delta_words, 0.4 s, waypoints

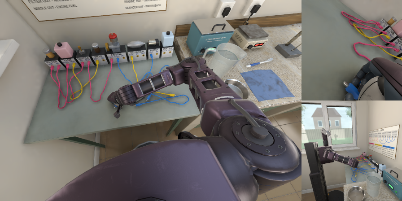R -177 523 246, -1 100 1, -87 -1 50, 4, tips 14 27 91, 15 52 92, 5 37 62, -8 34 55, -18 33 50. Base. Head -19 62. Camera 521, 0 88 47, 100 0 0

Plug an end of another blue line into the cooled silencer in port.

R right 1 down 3 tipaway 0 close 4t504521487i505480487m500500497r500500498l501500498 B500500500 E501500
